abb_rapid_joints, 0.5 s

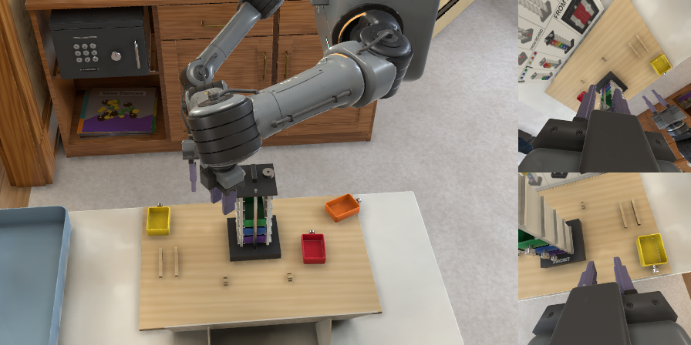R joints 23 33 -63 86 -43 -11 18, 362 -34 109, 2 64 -76, 100 -3 0, 34. L joints 101 38 -129 130 -59 -14 -151, 318 194 299, 0 0 -100, 55 -83 0, 32. Torso joints 678. Base. Camera 352 1223 1449, -8 -69 -72, -100 9 1
T_ROB_R: MoveAbsJ [23.5,33.3,-62.9,86.0,-43.5,-10.9,18.2], vmax, fine, tool0;
T_ROB_R: g_MoveTo 34.0;
T_ROB_L: MoveAbsJ [100.7,38.4,-129.4,130.3,-59.0,-13.7,-151.2], vmax, fine, tool0;
T_ROB_L: g_MoveTo 31.9;
Set_torso [678.1];
Set_base [0.0,0.0,0.0];

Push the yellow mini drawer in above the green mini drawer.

T_ROB_R: MoveAbsJ [35.6,22.1,-63.1,60.0,-48.7,-1.7,13.3], vmax, fine, tool0;
T_ROB_R: g_MoveTo 74.0;
T_ROB_L: MoveAbsJ [100.7,38.5,-129.4,130.4,-59.0,-13.7,-151.3], vmax, fine, tool0;
Set_base [0.0,0.1,0.0];
